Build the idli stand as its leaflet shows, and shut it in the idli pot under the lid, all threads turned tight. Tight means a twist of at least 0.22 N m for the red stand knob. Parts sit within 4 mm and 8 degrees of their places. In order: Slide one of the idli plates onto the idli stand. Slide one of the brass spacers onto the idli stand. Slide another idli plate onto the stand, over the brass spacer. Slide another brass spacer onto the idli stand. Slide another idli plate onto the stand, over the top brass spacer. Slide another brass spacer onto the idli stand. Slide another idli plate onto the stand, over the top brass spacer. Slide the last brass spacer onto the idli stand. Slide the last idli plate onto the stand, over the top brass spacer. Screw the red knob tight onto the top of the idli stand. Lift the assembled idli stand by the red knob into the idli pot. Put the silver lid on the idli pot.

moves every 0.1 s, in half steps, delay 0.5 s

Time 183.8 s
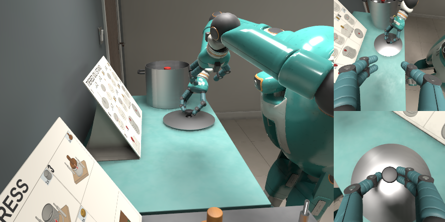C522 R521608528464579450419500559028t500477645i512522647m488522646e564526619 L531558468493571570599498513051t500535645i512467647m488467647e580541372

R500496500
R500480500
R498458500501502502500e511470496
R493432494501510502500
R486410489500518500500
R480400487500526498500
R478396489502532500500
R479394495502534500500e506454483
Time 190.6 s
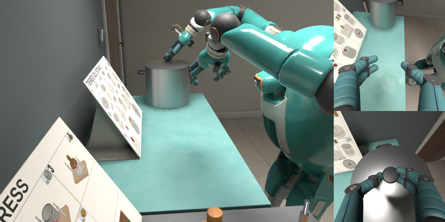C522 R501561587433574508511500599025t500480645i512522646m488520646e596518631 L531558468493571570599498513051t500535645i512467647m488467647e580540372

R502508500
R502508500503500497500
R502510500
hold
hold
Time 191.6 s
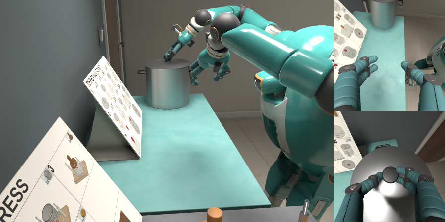C522 R501562588433574509511498599025t500479645i512523646m488520646e596518631 L531558468493571570599498513051t500535645i512467647m488467647e580540372

R497506497
R499510498
R500510498
R502508500
R502508500500500500500
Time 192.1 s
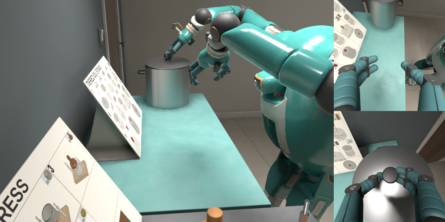C522 R501560587432573508511499599025t500479645i512522646m488520646e596518631 L531557468493571570599498513051t500535645i512467647m488467647e580540372

R502506500
R502502500502500500500t500526488i500474489
hold
hold
R498502500t500520492i500480492m500484494
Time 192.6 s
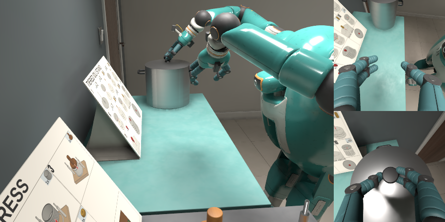C522 R500562587432573508511499599025t500479645i512522646m488520646e596518631 L531558468493571570599498513051t500535645i512467647m488467647e580540372

R498500500t500507498i500493498m500495498
Rt500499500i500501500m500501500
R500500500t500498500i500501500m500502500
Rt500497500i500502500m500503500
R500496500t500496500i500503500m500504500
R506482499t500487500i500512500m500514500
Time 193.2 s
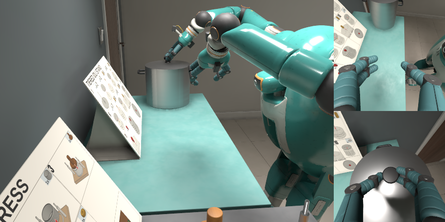C522 R501562587432573507511500599025t500479645i512523647m488520646e596519632 L531558468493571570599498513051t500535645i512467647m488467647e580540372

R513464499t500486501i500513500m500519500
R528452496i500509500m500514500
R544446496m500505500
R557448495t500498500
R561454494
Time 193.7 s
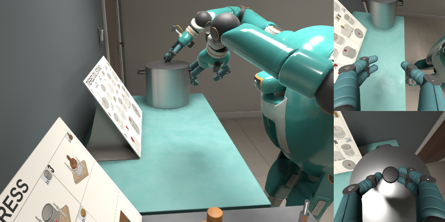C522 R501561587432573508511499599039t500472645i512529647m488527647e597519632 L531558468493571570599498513051t500535645i512467647m488467647e580540372

R548464495m500499500
R531476497m500499500
R515490497
hold
R500500500
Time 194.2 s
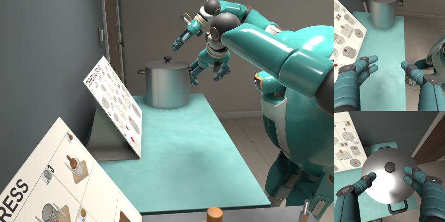C522 R514547586432573508511499599060t500462646i512538647m488539647e604520633 L531558468493571570599498513051t500535645i512467647m488467647e580540372

hold
hold
hold
hold
hold
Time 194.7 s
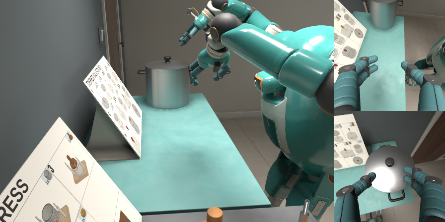C522 R518544585432573508511499599060t500461646i512538647m488539647e606520634 L531558468493571570599498513051t500535645i512467647m488467647e580540372

hold
hold
hold
hold
hold
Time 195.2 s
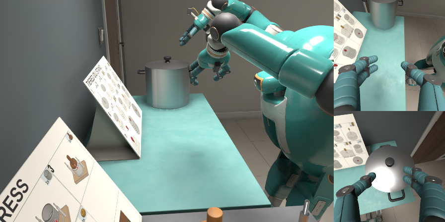C522 R518544585432573508511499599060t500461646i512538647m488539647e606520634 L531558468493571570599498513051t500535645i512467647m488467647e580540372

done
